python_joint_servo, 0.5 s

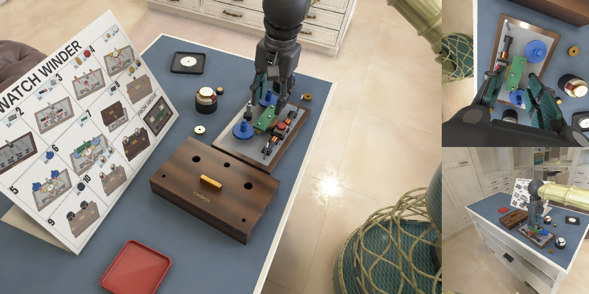R joints 122 40 78 108 116 92 5, 661 -107 107, 0 1 -100, 87 -49 -1, 47. Torso joints 406. Base. Camera 768 518 653, 0 -65 -76, -100 -4 3
arm.servo_j([2.121, 0.703, 1.369, 1.881, 2.019, 1.598, 0.082])
arm.gripper.move(0.047)
torso.move(0.406)
base.move(0.000, 0.000, 0.000)

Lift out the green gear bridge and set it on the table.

arm.servo_j([2.090, 0.714, 1.337, 1.926, 1.969, 1.541, 0.102])
arm.gripper.move(0.043)
